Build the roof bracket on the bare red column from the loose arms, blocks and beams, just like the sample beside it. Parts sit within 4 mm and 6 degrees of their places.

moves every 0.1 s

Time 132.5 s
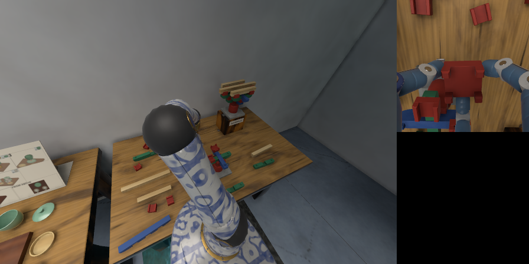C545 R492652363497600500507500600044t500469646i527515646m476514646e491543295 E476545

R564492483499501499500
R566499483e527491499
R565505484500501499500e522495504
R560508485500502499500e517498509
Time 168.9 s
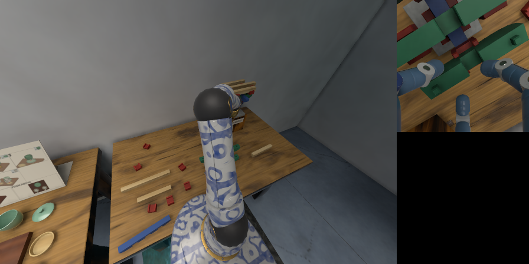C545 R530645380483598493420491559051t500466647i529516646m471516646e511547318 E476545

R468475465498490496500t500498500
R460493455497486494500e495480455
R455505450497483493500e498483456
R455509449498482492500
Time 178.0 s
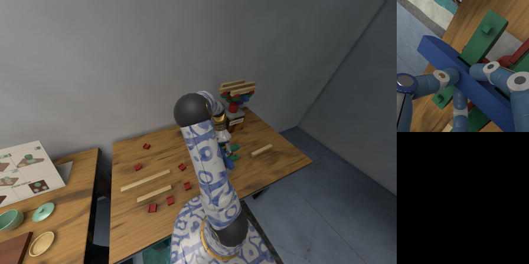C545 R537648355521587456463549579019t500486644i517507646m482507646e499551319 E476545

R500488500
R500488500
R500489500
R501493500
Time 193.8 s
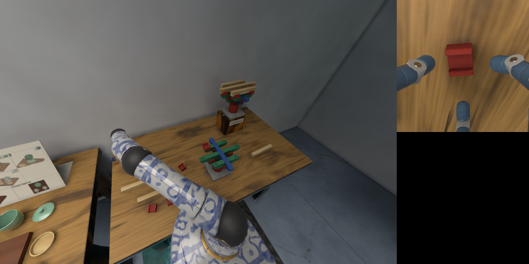C545 R400686367501600500488500599070t500457647i537521647m463522647e452595312 E476545

R498505501500499501500
R500500501
hold
R500501500t500503500i498499500m503498500
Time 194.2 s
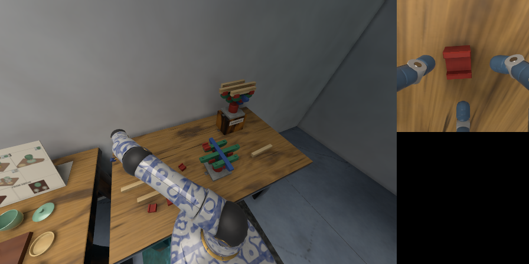C545 R399687367500600500487500599070t500457647i537521647m463522647e452596312 E476545

R501509497500496500500t500509500i493496500m507495500
R502518494500493500500t500512500i490494500m511493500
R501523495500495500500t500513500i490494500m511493500
R500523498t500508500i493496500
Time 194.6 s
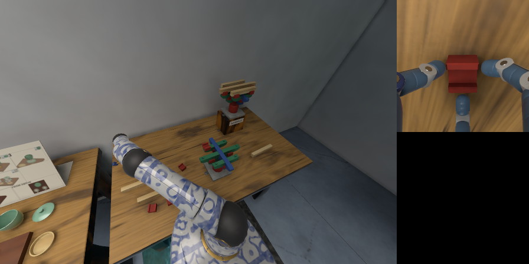C545 R400695365500600500481500598044t500471647i527515647m474515647e452598312 E476545

R500515500t500505499i495497499m506497498
R500505501t500506498i492495497m508496497
hold
Rt500506498
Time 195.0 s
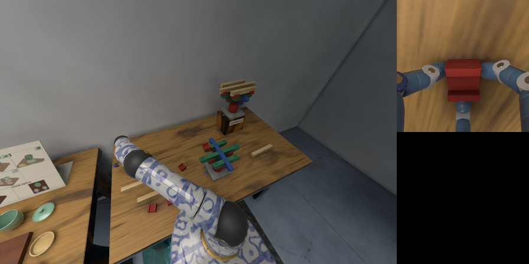C545 R400698365500600500481500598037t500473646i524515646m479513646e451601313 E476545

Ri494495498m504497499
Rm502497499
Rt500506498i495494498
hold
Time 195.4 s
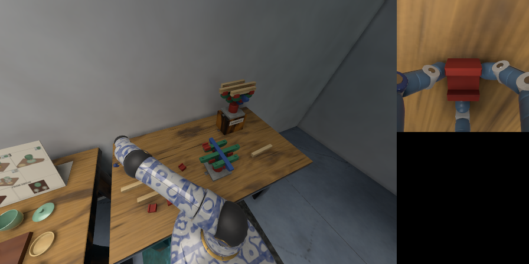C545 R400698365500600500481500598037t500473646i523515646m479512646e451601313 E476545

R500497500
R500486500
R503473499500499500500
R516461498500495500500i496493498
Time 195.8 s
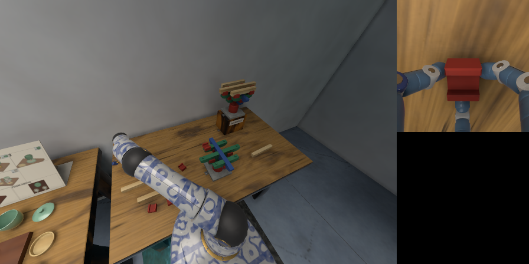C545 R401690365500600500479500598037t500473646i523515646m479512646e452596312 E476545

R530455497500490500500
R543456495499485500500
R551461494499482499500
R556465494499481498500e530450488
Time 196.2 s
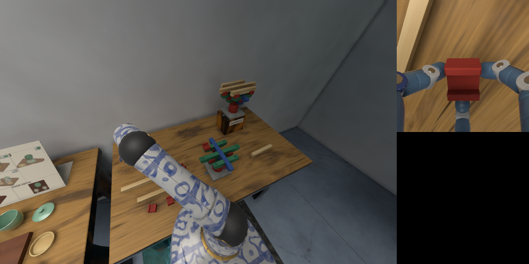C545 R419673363499600500458499591037t500473646i524514646m479512645e461573308 E476545

R557466494499480498500i496493498m502499500e532455488
R557467493499479499500
R557469494499479499500
R559470494499478498500
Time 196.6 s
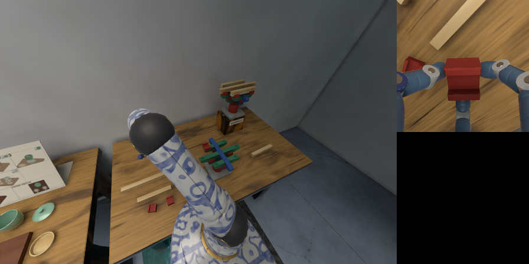C545 R440661361499600500436499577037t500473646i524514646m479512646e477554303 E476545

R559471494500478498500
R560473493499478499500
R560475493499479499500
R562478494499479498500
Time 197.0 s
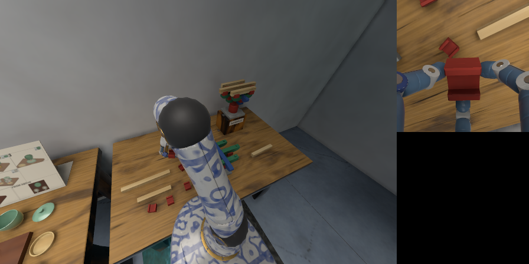C545 R468648358499600500413499550037t500473646i524514646m479512646e496542298 E476545

R562481493499479498500
R563485493499480498500i495493497m500498499
R563488494500481499500
R560492494500483499500
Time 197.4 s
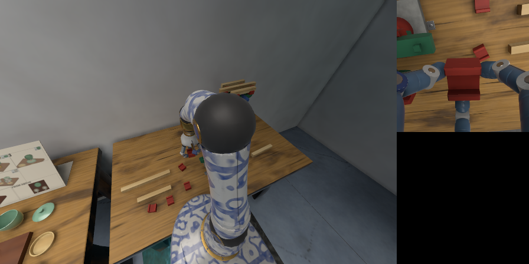C545 R491643356499600501403499526037t500473646i524514646m479512646e512536291 E476545

R552497494499486499500
R535505496499491498500
R518512499
R507509500
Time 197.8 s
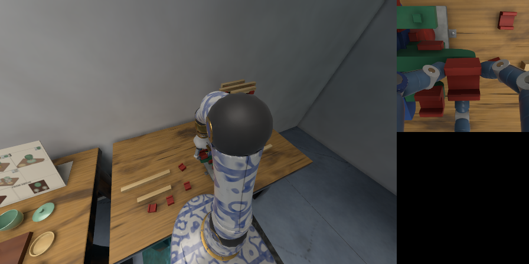C545 R507645355500600500401500512037t500473646i524514646m478511646e517535289 E476545

R502503500
hold
hold
hold
R500500500
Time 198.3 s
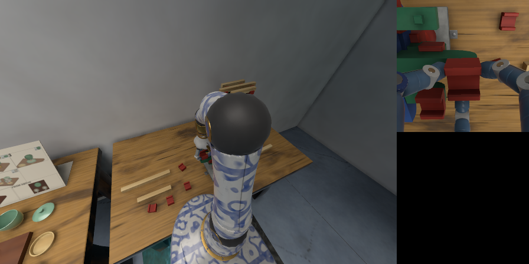C545 R507645355501600500401501513037t500473646i524514646m478511646e517535289 E476545

R500502500500501500500
R499506500500502501500
R499508501501503501500
R500507501
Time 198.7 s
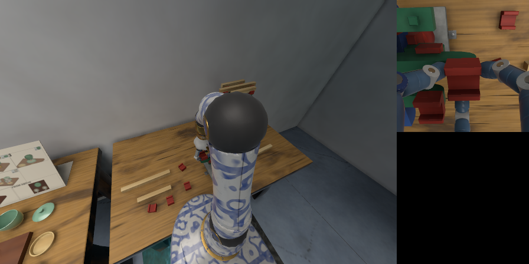C545 R507647355500600500401500515037t500473646i524514646m478511646e516535291 E476545

R500506500
R500506499
R500505499
R501504500
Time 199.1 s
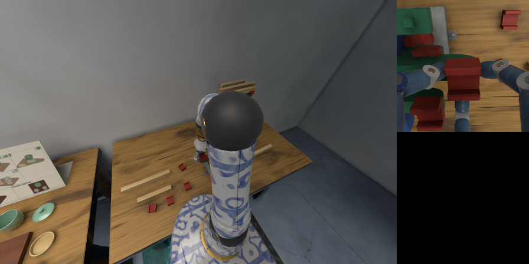C545 R507650355500600501401500516037t500473646i524514646m478511646e515536292 E476545

hold
R500501500
Rt500505498i495494498m501500500
Rt500504499i496495499m500501501
hold
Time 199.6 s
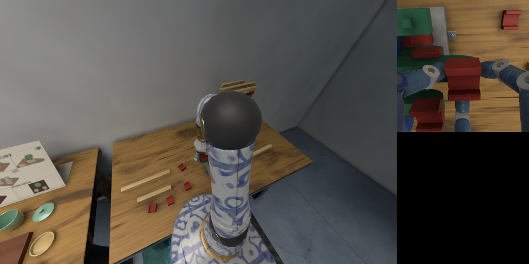C545 R507651355500600501401500516038t500473646i525514646m478512646e514536292 E476545

Rt500502499i498498499
R501499499500499500500t500500499i500500499m500499499
R501499498500498500500t500499500m499500499
Rt500498500i501500500
